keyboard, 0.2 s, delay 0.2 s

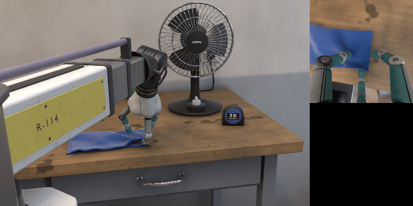R -54 388 995, -15 92 36, 96 22 -16, 56, tips 0 -36 146, 31 18 147, -31 18 147. Camera 424, -1 29 96, 100 3 0

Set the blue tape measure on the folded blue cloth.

> d12 r15 s2 i6 j2 z24 thumb 0 -4 0 index 4 2 0 middle -5 3 0
